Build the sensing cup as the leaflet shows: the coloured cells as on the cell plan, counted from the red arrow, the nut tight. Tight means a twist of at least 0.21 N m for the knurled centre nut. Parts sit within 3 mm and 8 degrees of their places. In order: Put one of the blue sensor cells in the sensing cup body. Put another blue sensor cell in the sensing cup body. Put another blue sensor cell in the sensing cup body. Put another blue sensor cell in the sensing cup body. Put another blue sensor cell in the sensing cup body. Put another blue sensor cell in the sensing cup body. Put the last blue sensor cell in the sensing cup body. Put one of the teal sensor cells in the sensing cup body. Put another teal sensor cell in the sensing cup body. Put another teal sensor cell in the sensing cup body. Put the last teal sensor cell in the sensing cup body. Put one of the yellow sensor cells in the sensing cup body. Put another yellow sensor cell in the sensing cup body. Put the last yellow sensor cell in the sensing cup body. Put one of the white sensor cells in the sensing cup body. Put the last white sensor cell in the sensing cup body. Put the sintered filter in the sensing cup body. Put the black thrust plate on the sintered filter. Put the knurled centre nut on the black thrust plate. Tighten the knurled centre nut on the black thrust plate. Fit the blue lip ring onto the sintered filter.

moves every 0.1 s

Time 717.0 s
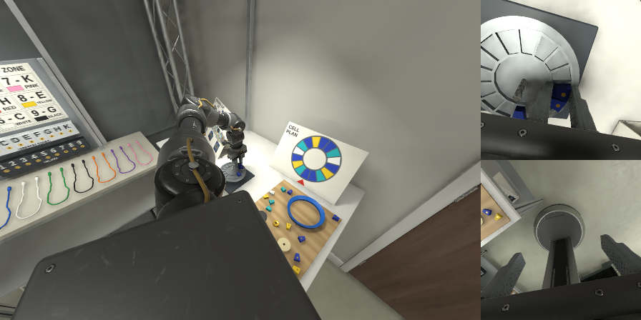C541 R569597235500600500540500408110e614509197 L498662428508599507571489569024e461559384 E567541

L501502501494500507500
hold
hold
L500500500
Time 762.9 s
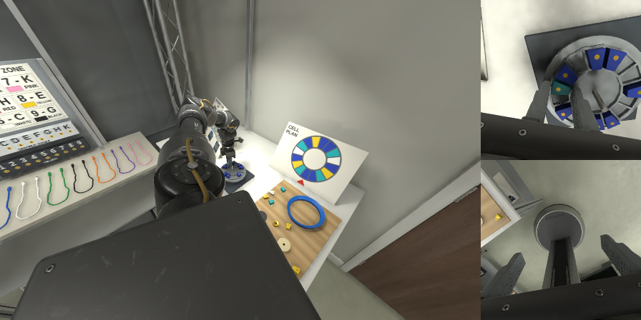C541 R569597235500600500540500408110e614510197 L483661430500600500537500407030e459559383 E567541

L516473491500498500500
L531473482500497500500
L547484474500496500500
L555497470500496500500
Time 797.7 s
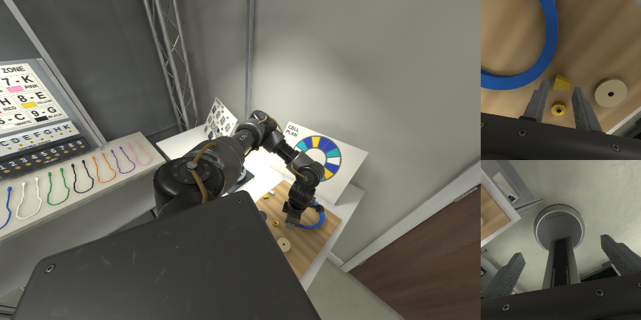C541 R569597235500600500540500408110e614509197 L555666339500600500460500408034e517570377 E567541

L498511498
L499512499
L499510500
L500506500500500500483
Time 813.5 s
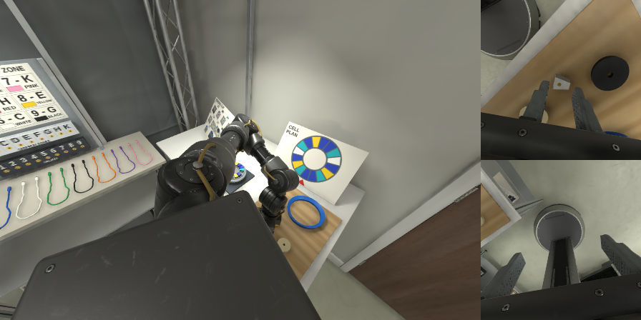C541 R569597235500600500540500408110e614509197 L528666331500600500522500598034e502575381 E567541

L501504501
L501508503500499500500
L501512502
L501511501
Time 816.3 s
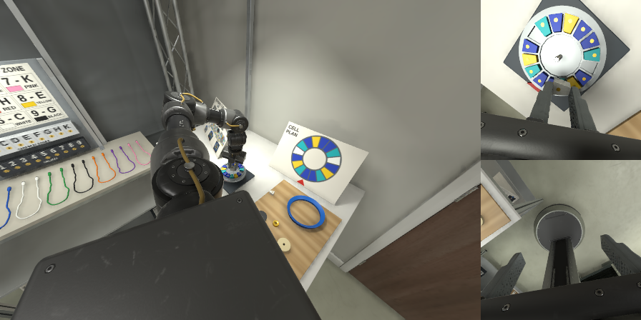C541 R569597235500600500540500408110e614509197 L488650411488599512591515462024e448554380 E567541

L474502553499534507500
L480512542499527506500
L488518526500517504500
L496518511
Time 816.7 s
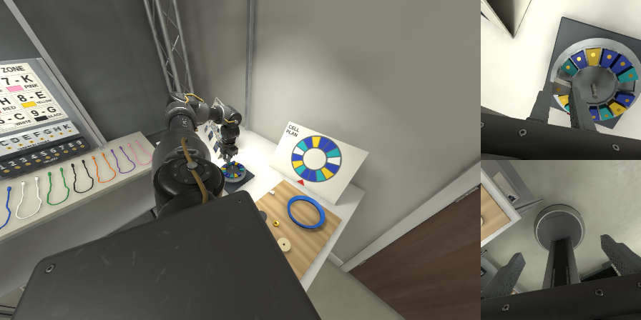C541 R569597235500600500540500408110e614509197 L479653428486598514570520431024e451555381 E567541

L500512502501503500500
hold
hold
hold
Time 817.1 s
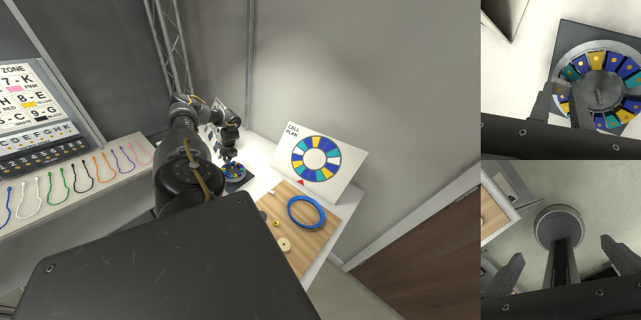C541 R569597235500600500540500408110e614509197 L479656429486598515568521430024e451556381 E567541

hold
L500506499499499501500
L500511498
L500513498
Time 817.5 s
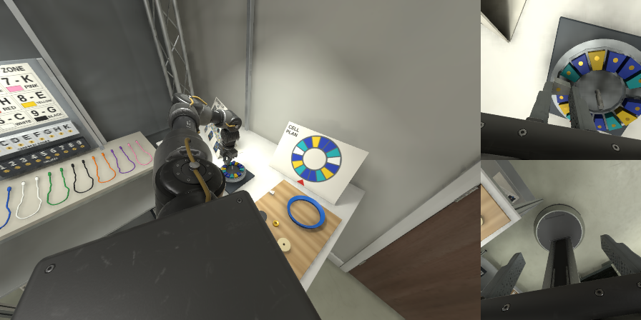C541 R569597235500600500540500408110e614509197 L479657428485598515568521430024e453557382 E567541

L500510499
L501505497
L503502496499500498500
L503502497495500495500
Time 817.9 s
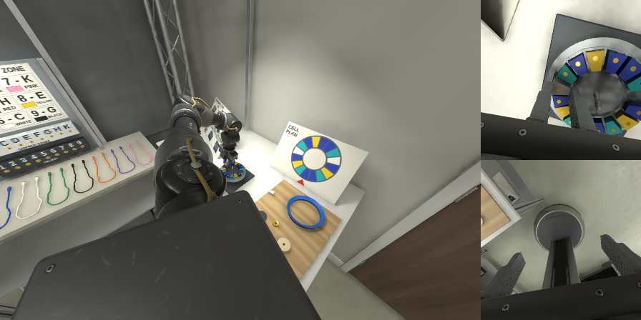C541 R569597235500600500540500408110e614509197 L479660427486598514569520430024e454558382 E567541

L501503499491500492500
L500503500489500490500
L500503500490501490500
L500502500494501494500
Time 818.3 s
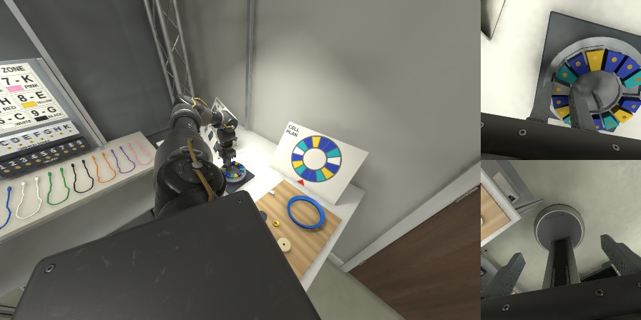C541 R569597235500600500540500408110e614509197 L479661427496600503570505429024e454558382 E567541

hold
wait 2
L500500500
hold
hold
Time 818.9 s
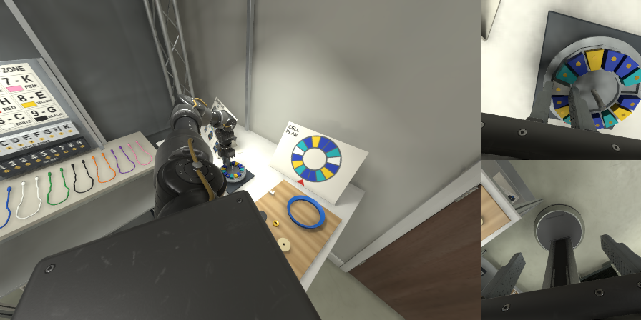C541 R569597235500600500540500408110e614509197 L479661428499600500570500428024e454558382 E567541

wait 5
L500500500500500500510
L500500500500500500506
hold
hold
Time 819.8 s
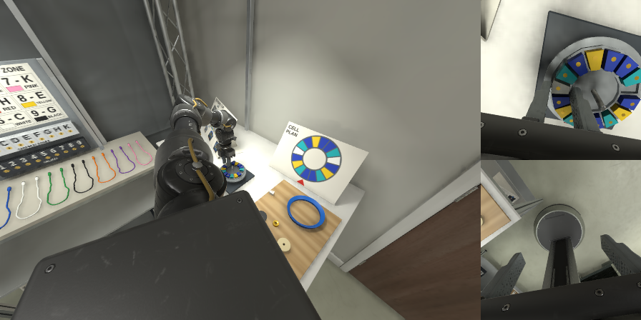C541 R569597235500600500540500408110e614509197 L479661428499600500570500428030e454558382 E567541

L500498499
L501489499
L505480496500499500504
L520477486500497499500
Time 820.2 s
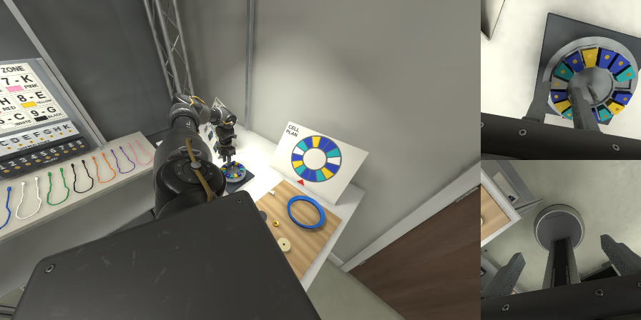C541 R569597235500600500540500408110e614509197 L480656427499600500570500429033e452557382 E567541

L536482474500494500500
L550492466500493500500
L557500462500492500500
L559506460499492500500
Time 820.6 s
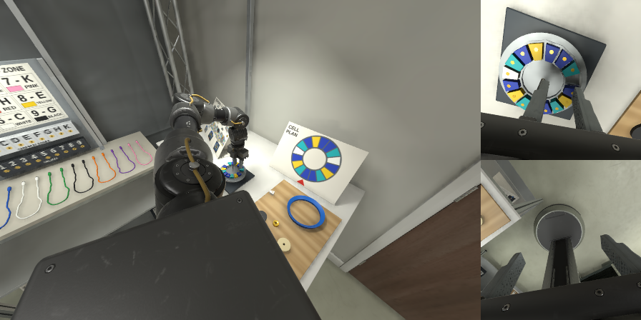C541 R569597235500600500540500408110e614509197 L499653414500600500577501436034e454556382 E567541

L558507460499492500500
L558507460499492500500
L557506460500491500500
L558506459500491500500e544509504
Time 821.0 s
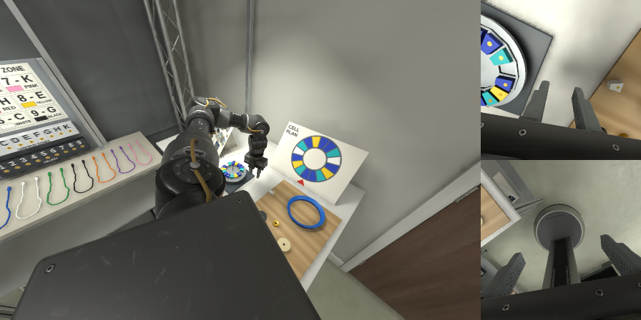C541 R569597235500600500540500408110e614509197 L519656401500600500583500444034e468560385 E567541

L556508461500492500500e547509502
L550514466500493500500e547510500
L539520472500495500500e539515497
L523522484500497500500e526513497
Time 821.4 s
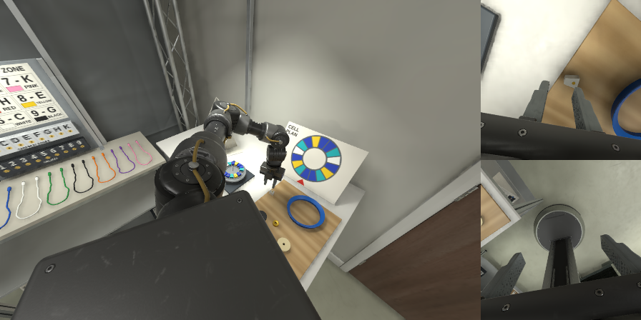C541 R569597235500600500540500408110e614509197 L539662387499600500588501453034e485565385 E567541

L509518493e512511497
L501512499e504505499
Le499503499
hold
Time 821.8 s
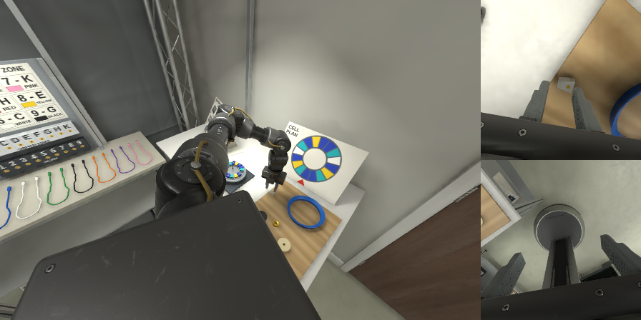C541 R569597235500600500540500408110e614510197 L541666386499600500588500453034e489568384 E567541

hold
L501500499
L503504497500501499500
L506508495500503499500
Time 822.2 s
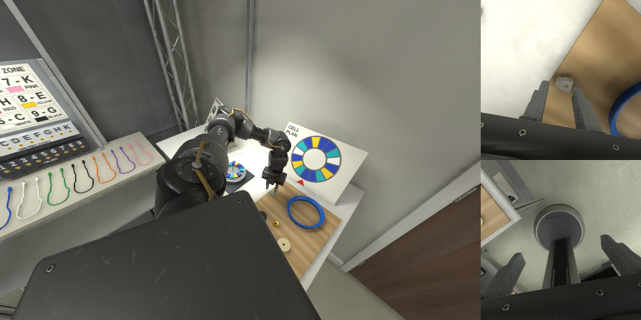C541 R569597235500600500540500408110e614510197 L541668385500600500588500452034e488568384 E567541

L505511495
L502511498
L500509500
L500506500500500500483
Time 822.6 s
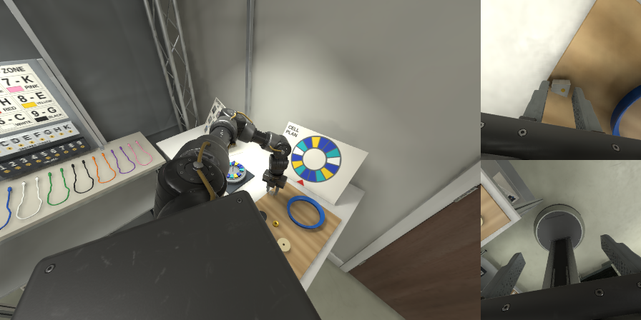C541 R569597235500600500540500408110e614510197 L542672385500600500587500451034e490571384 E567541

L500503499
hold
hold
L500498500
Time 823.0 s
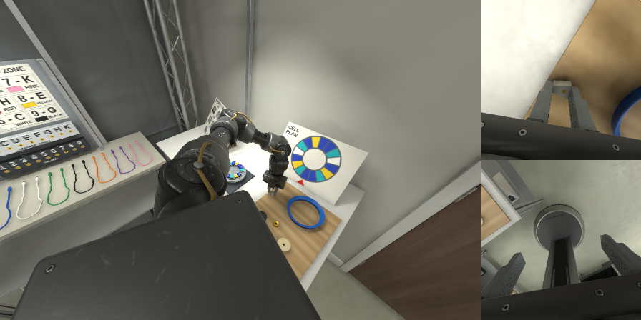C541 R569597235500600500540500408110e614510197 L542672384500600500587500451024e491571384 E567541

L500488500
L497477502500500499493
L484469511499499497500
L468468522498498496500
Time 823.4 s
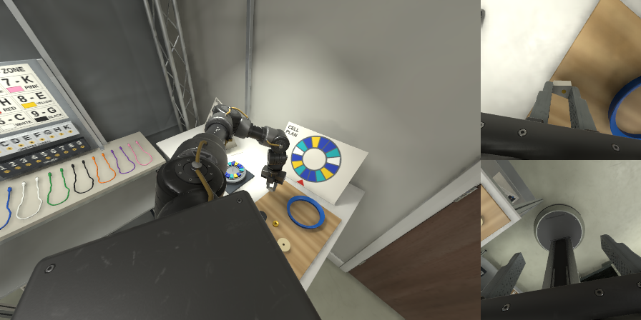C541 R569597235500600500540500408110e614510197 L539663387502600499587498451024e485567385 E567541

L453474533497496494500
L446482538496496493500
L442488541496495493500
L443489540496495493500
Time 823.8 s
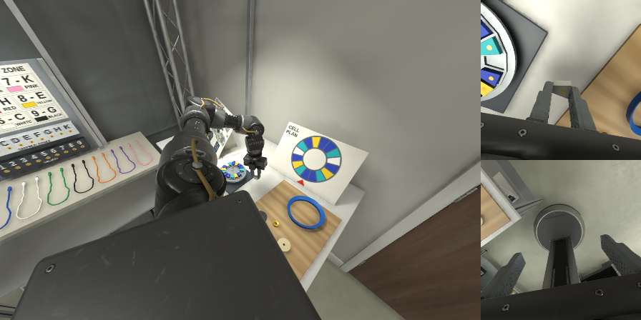C541 R569597235500600500540500408110e614510197 L519657401511599495589488457024e464560384 E567541

L447489537496495493500
L453490533497496493500
L468499523
L482508513499499498500
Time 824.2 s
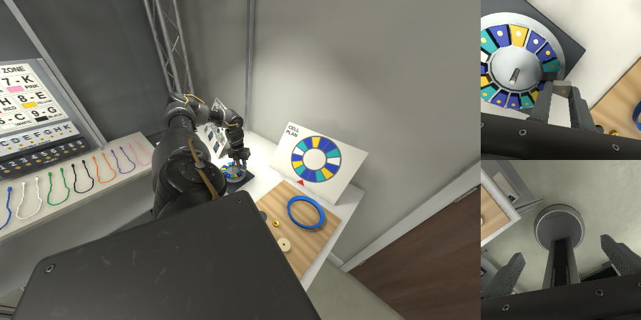C541 R569597235500600500540500408110e614510197 L502654412519598492590479461024e450555381 E567541

L494510505
hold
hold
hold
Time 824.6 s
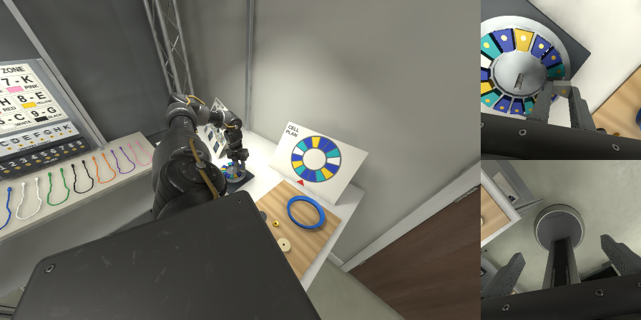C541 R569597235500600500540500408110e614510197 L501656413519598492590479462024e450556381 E567541

L499499499
hold
L500501500
L500506499
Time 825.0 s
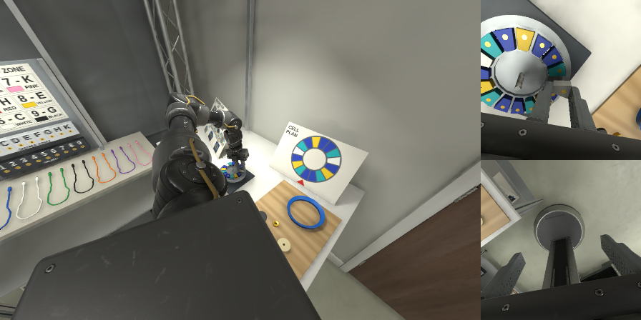C541 R569597235500600500540500408110e614510197 L501656413519598492590479462024e450556381 E567541

L499511498
L499512498
L499510499
L498506501
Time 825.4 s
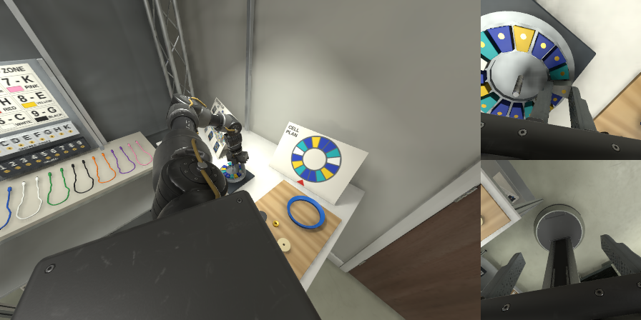C541 R569597235500600500540500408110e614510197 L501661413519598492590479462024e452557381 E567541

L496503502501500501500
L497503501503500506500
L498503500505500511500
L501503499506500514500
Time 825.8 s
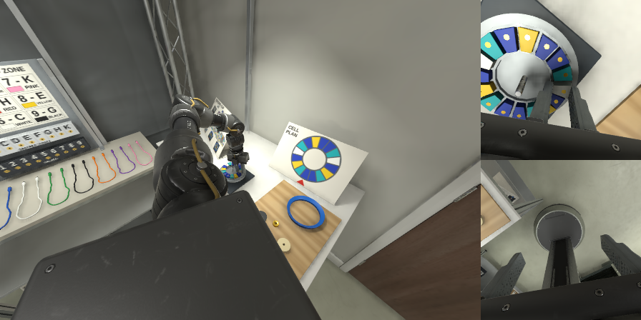C541 R569597235500600500540500408110e614510198 L500661413513599495591486461024e453558382 E567541

L502502499506500513500
L502502499504500509500
hold
hold
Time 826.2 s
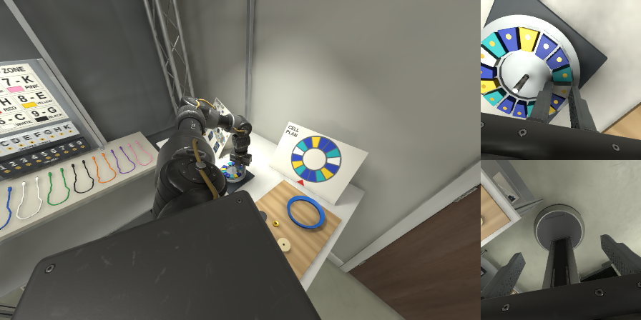C541 R569597235500600500540500408110e614510197 L500662413500600500592500461024e458560383 E567541

hold
L500501500500500500510
L500501500500500500506
hold
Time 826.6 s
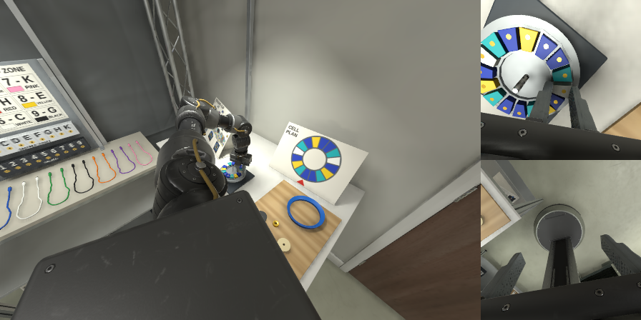C541 R569597235500600500540500408110e614510197 L500662413500600500592500461030e458560383 E567541

hold
hold
hold
L500495499
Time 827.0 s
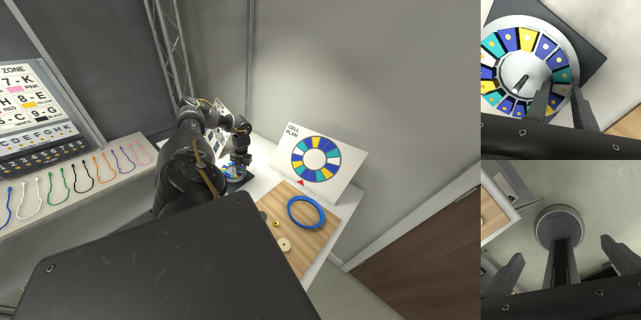C541 R569597235500600500540500408110e614510197 L501662413500600500592500461030e458560383 E567541

L500485498
L505478488500500500534
L514478471
L523486452
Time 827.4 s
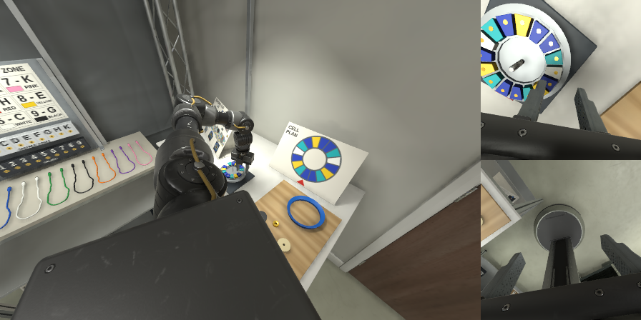C541 R569597235500600500540500408110e614510197 L504654406500600501592500461050e456557382 E567541

L528497442
L530505438
L531509436e524506506
L530509436e531507506
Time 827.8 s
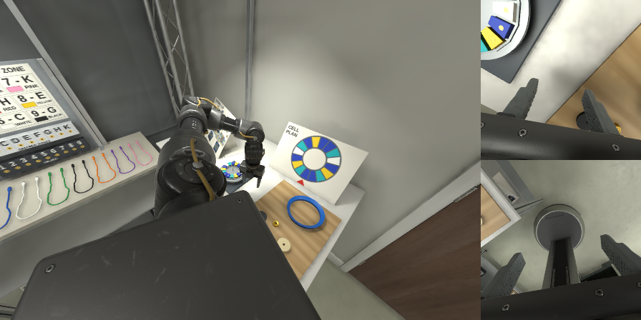C541 R569597235500600500540500408110e614509197 L515656382500600501592500461064e460559384 E567541

L530508437e538512505
L529508436e545517503
L530508435e551520501
L531508435e558521498
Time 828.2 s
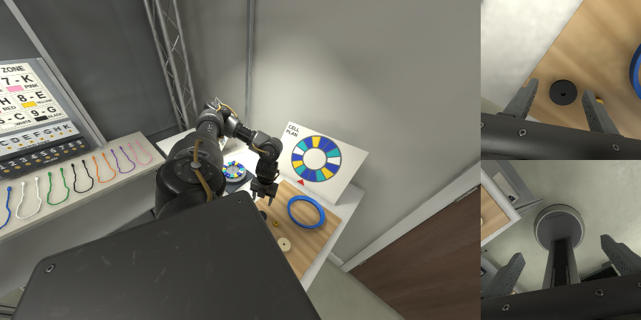C541 R569597235500600500540500408110e614509197 L527659358500600501592500461064e477564385 E567541

L531509436e564520494
L530509436499500500500e574512488
L530508437e581504481
L529507439e582500475
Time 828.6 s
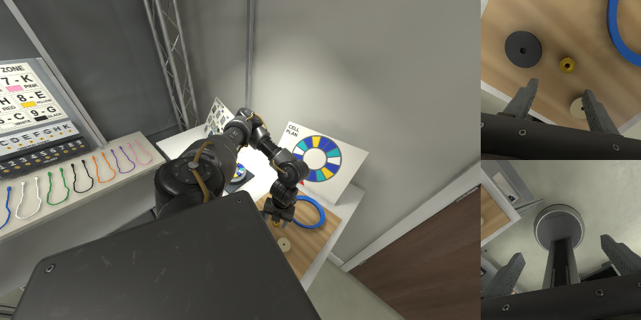C541 R569597235500600500540500408110e614509197 L539662333500600500592500461064e505569381 E567541

L526507444e574501470
L520510457
L512513474
L504513489
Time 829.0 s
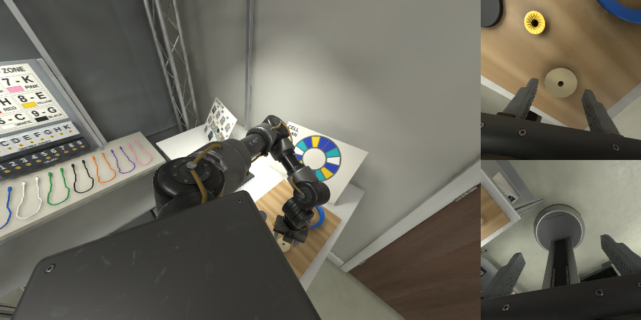C541 R569597235500600500540500408110e613509198 L546666319500600500592500461064e527572372 E567541

hold
hold
hold
L500500500
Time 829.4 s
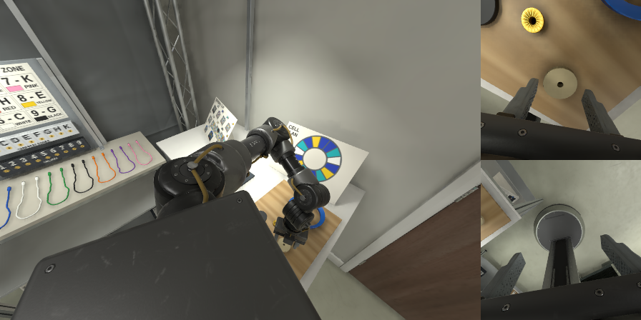C541 R569597235500600500540500408110e614509197 L546667319500600500592500461064e528573371 E567541

L500502500
L499509500
L499516499500501500500
L499516499
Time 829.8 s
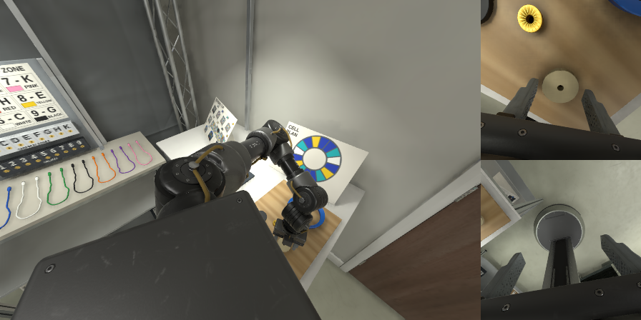C541 R569597235500600500540500408110e614509197 L546670319500600500592500461064e527576370 E567541

L500510499500501500482
hold
hold
hold
L499498500
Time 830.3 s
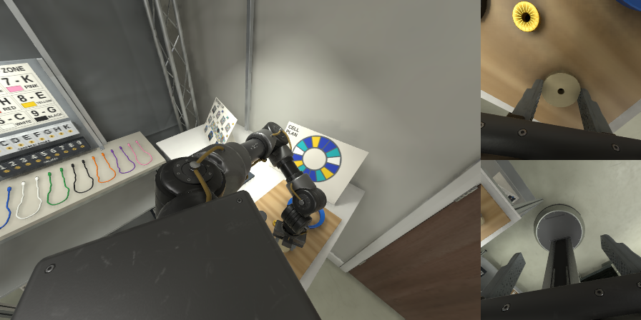C541 R569597235500600500540500408110e614509197 L546673318500600500592500460051e527578370 E567541

L499489501
L498479503
L492471516
L482470531
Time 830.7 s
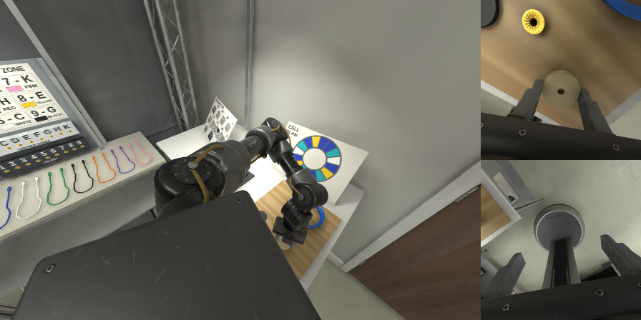C541 R569597235500600500540500408110e614509197 L545666320500600500592500460051e525573372 E567541

L473476547e445473530
L468485556e431478529
L465490561e422480525
L466491561e421482518
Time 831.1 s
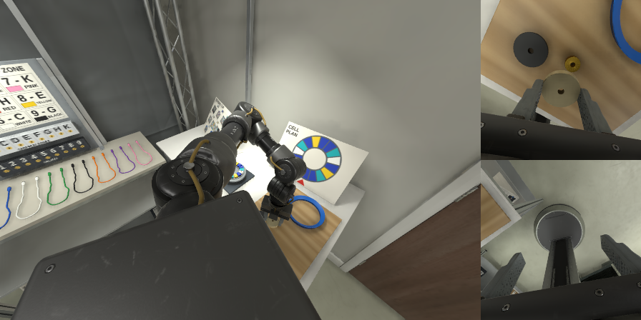C541 R569597235500600500540500408110e614509197 L535660337500600500592500460051e500564383 E567541

L466490561
L466490560501499500500
L466490560
L466490560
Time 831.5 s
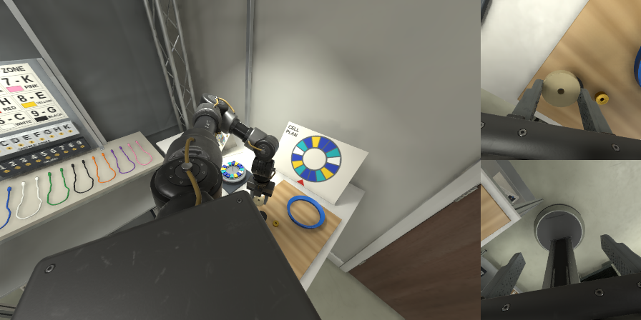C541 R569597235500600500540500408110e614509197 L520655363500600500592500461051e471558386 E567541

L466490561
L466491561
L466490560
L466490560
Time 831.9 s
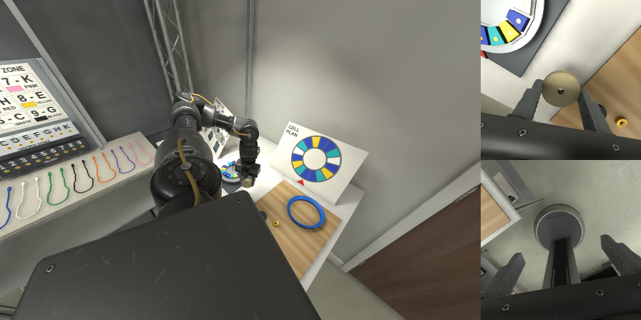C541 R569597235500600500540500408110e614509197 L507652387500600500592500461051e453555382 E567541

L467490560
L467491560
L469492555
L473494548
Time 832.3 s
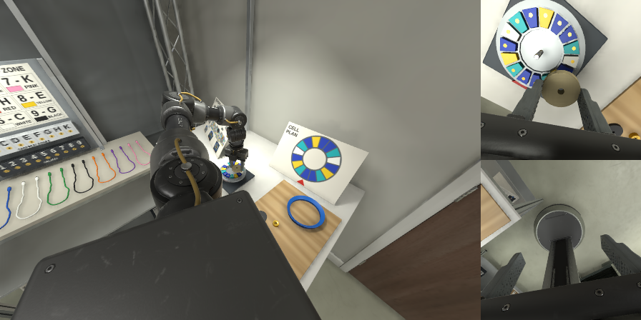C541 R569597235500600500540500408110e614509197 L495649407500600500592499461051e447554380 E567541

L482501533
L491509518
L497509506
hold
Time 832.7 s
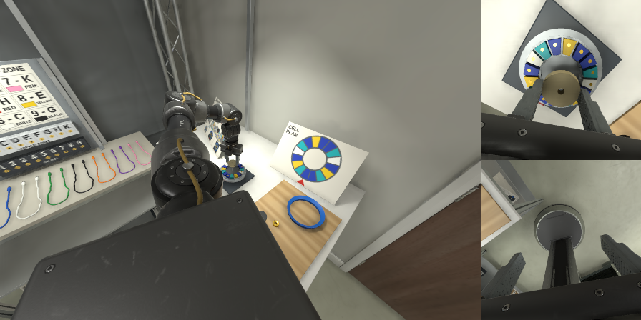C541 R569597235500600500540500408110e614509197 L488650418500600500592500461051e449554380 E567541

hold
hold
L501501499
L501504499
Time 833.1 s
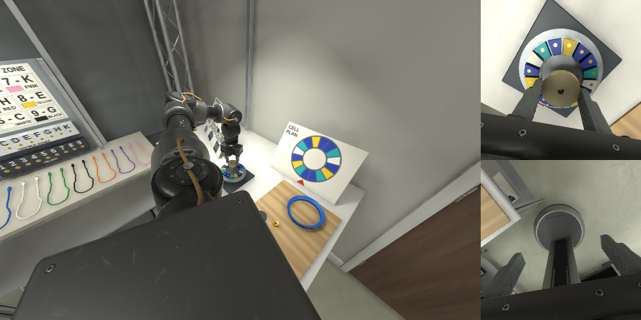C541 R569597235500600500540500408110e614509197 L488650418500600500592500461051e449554381 E567541

L501506498
L501506498
L501506499
L500506499
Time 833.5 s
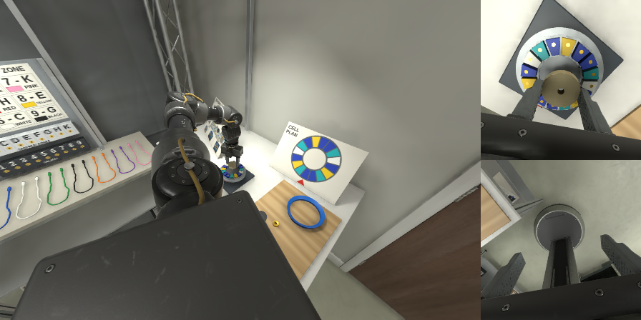C541 R569597235500600500540500408110e614509197 L489653418500600500592500461051e449555381 E567541

L499506500
L500499500
hold
hold
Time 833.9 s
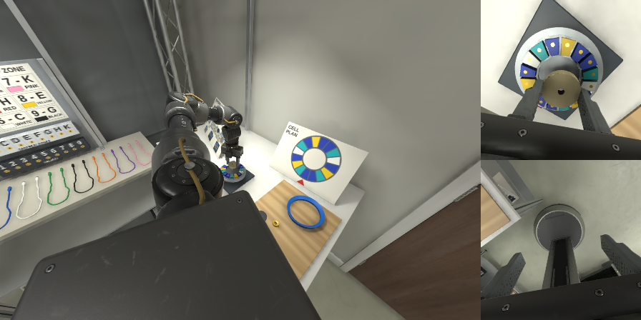C541 R569597235500600500540500408110e614509197 L489653418500600501592500461050e449555381 E567541

hold
hold
hold
L499496499499500500500
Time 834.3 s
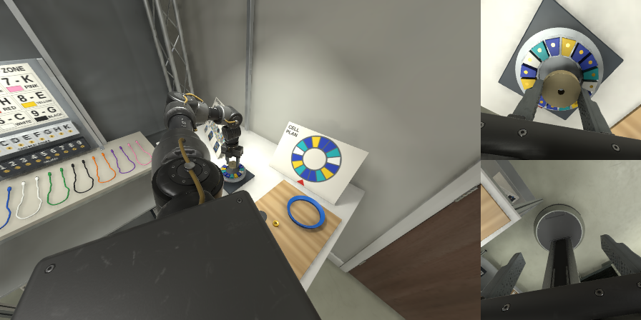C541 R569597235500600500540500408110e614509197 L489653418500600500592500461050e450555381 E567541

L498492500
hold
hold
hold
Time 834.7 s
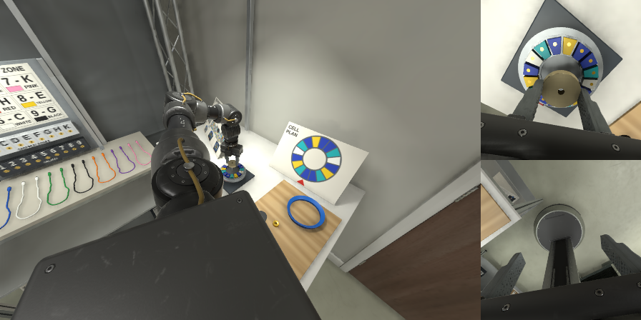C541 R569597235500600500540500408110e614509197 L488651418500600499592500461050e449555381 E567541

hold
hold
L501501500
L501503500
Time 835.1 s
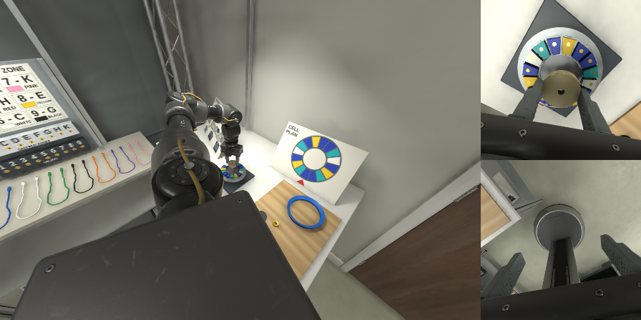C541 R569597235500600500540500408110e614509197 L489651418500600499592500461050e449555381 E567541

L501505500501500500500
L500506500
L500506500
L500506500
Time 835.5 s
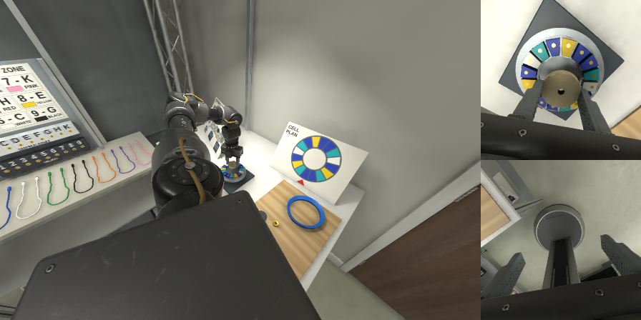C541 R569597235500600500540500408110e614509197 L489653418500600500592500461050e450555381 E567541

L500506499
L500500500
hold
L500499501
